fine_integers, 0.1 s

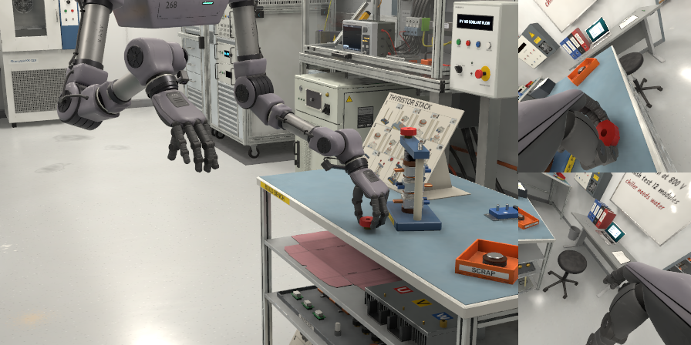R 502 -367 313, 0 0 -100, 100 0 0, 96, tips 15 -12 123, 26 105 124, 5 106 125, -16 106 122, -40 102 103. L 467 263 24, -1 0 -100, -99 10 1, 35, tips 15 -21 124, 23 -71 125, 5 -70 125, -12 -41 58, -27 -38 53. Base. Camera 1614 -1287 657, -69 68 -25, 71 71 -1
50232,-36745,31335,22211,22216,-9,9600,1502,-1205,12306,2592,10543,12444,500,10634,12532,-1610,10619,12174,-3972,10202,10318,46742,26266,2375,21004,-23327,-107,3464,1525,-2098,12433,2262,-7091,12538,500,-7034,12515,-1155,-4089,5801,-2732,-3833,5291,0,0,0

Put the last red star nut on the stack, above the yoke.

50238,-36737,31339,22210,22216,-14,9600,1499,-1201,12307,2592,10539,12445,500,10631,12533,-1610,10615,12175,-3972,10200,10320,46980,26474,5175,21407,-22956,-106,1988,1628,-3520,12129,2170,-6356,12399,500,-6405,12370,-1153,-4176,5621,-2728,-3919,5135,7,9,1
